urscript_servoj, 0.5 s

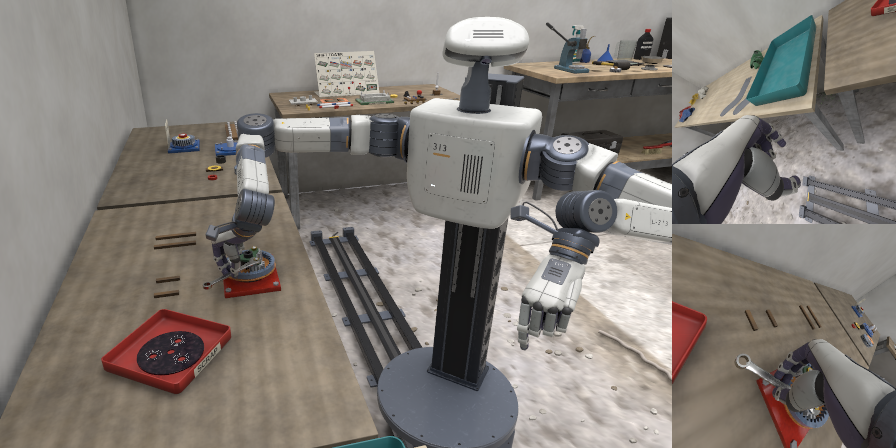R joints 93 59 -105 100 -112 108 -40, 499 -419 74, -4 1 -100, -18 -98 0, 8, tips 14 34 125, 23 57 125, 7 57 125, -11 43 56, -22 42 51. L joints 65 70 -56 125 64 -76 43, 499 271 163, 0 0 -100, -99 17 0, 32, tips 15 -14 124, 15 -79 126, 6 -43 74, -9 -40 66, -21 -39 60. Torso joints 611. Base. Camera 1263 345 705, -77 -47 -44, -52 86 -1
servoj([1.6295, 1.0311, -1.8315, 1.7533, -1.9539, 1.8842, -0.7003]) # right
rq_move(233) # right
set_thumb([0.014, 0.034, 0.125]) # right
set_index([0.023, 0.057, 0.125]) # right
set_middle([0.007, 0.057, 0.125]) # right
set_ring([-0.011, 0.043, 0.056]) # right
set_little([-0.022, 0.042, 0.051]) # right
servoj([1.1343, 1.2226, -0.9791, 2.1857, 1.1208, -1.3179, 0.7510]) # left
rq_move(170) # left
set_thumb([0.015, -0.014, 0.124]) # left
set_index([0.015, -0.079, 0.126]) # left
set_middle([0.006, -0.043, 0.074]) # left
set_ring([-0.009, -0.040, 0.066]) # left
set_little([-0.021, -0.039, 0.060]) # left
set_torso([0.611])
set_base([0.000, 0.000, 0.0000])

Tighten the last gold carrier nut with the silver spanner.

servoj([1.6763, 1.0675, -1.8801, 1.6142, -1.7638, 1.9110, -0.4770]) # right
rq_move(255) # right
set_thumb([0.017, 0.055, 0.118]) # right
set_index([0.022, 0.051, 0.123]) # right
set_middle([0.006, 0.050, 0.122]) # right
set_ring([-0.010, 0.043, 0.056]) # right
set_little([-0.021, 0.042, 0.051]) # right
servoj([1.1433, 1.2206, -0.9748, 2.1879, 1.1282, -1.3291, 0.7516]) # left
set_thumb([0.015, -0.014, 0.125]) # left
set_ring([-0.010, -0.040, 0.066]) # left
set_torso([0.607])
set_base([0.000, 0.000, 0.0002])
